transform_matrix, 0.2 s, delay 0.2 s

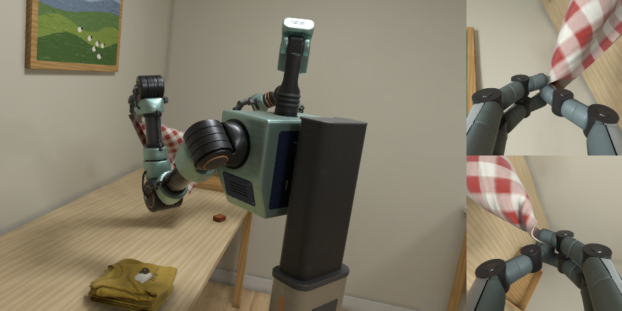R 601 -321 461, 83 26 -50, 50 7 86, 0, tips 0 2 140, 12 2 145, -12 2 144. L 603 141 462, 85 -30 -43, -42 10 -90, 0, tips 0 4 142, 12 -4 145, -12 -3 145. Base. Camera -726 885 646, 72 -66 -19, -65 -75 12
right matrix: -0.257 0.500 0.827 0.601 0.964 0.066 0.259 -0.321 0.075 0.863 -0.499 0.461; gripper: 0.000; thumb: 0.000 0.002 0.140; index: 0.012 0.002 0.145; middle: -0.012 0.002 0.144
left matrix: -0.316 -0.418 0.852 0.603 -0.948 0.105 -0.300 0.141 0.036 -0.902 -0.430 0.462; gripper: 0.000; thumb: 0.000 0.004 0.142; index: 0.012 -0.004 0.145; middle: -0.012 -0.003 0.145
base: 0.000 0.000 0.000

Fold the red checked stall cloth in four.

right matrix: -0.258 0.498 0.828 0.599 0.963 0.067 0.260 -0.321 0.074 0.864 -0.497 0.463; thumb: 0.000 0.016 0.132; index: 0.012 -0.013 0.136; middle: -0.012 -0.012 0.136
left matrix: -0.315 -0.417 0.853 0.601 -0.948 0.104 -0.299 0.141 0.036 -0.903 -0.428 0.463; thumb: 0.000 -0.014 0.132; index: 0.012 0.010 0.137; middle: -0.012 0.012 0.137
